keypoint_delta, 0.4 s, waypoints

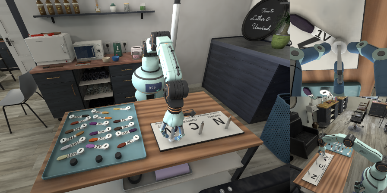R 114 517 466, 0 100 0, -34 0 -94, 33, tips 0 -24 146, 22 13 146, -21 13 146. Base. Camera 567, -2 53 85, 100 3 0

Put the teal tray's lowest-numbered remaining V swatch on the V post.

R479439502479499509522500494t500497500i500500500m498500500 B500500500
